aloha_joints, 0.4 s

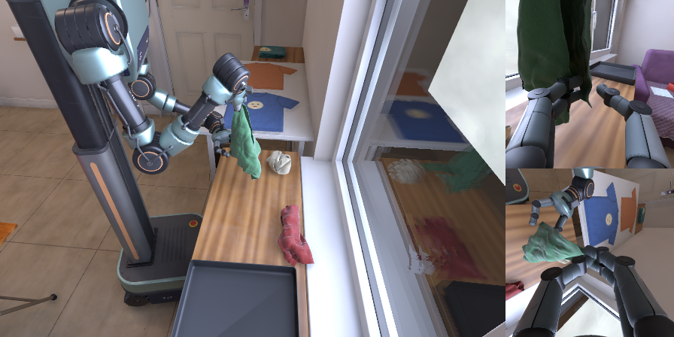R joints 7 4 131 54 -112 -39, 409 -84 394, 16 70 -70, 23 66 72, 0, tips 0 -1 143, 12 0 146, -12 4 147. L joints -10 -9 72 87 -73 -28, 373 -58 158, 27 -96 -4, -96 -27 0, 20, tips 0 19 145, 12 -18 147, -12 -18 147. Torso joints 826. Base. Camera 328 -932 846, 11 74 -66, 99 -14 1
[-0.177, -0.157, 1.264, 1.514, -1.267, -0.491, 0.16, 0.000, 0.019, 0.145, 0.012, -0.018, 0.147, -0.012, -0.018, 0.147, 0.123, 0.074, 2.292, 0.949, -1.962, -0.679, 0.00, 0.000, -0.001, 0.143, 0.012, 0.000, 0.146, -0.012, 0.004, 0.147, 0.826, 0.000, 0.000, 0.000]

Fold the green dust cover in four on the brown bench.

[-0.164, -0.154, 1.249, 1.519, -1.266, -0.494, 0.04, 0.000, 0.011, 0.145, 0.012, -0.011, 0.147, -0.012, -0.011, 0.147, 0.123, 0.075, 2.292, 0.950, -1.961, -0.680, 0.00, 0.000, 0.024, 0.126, 0.012, -0.022, 0.132, -0.012, -0.022, 0.132, 0.826, 0.000, 0.000, 0.000]
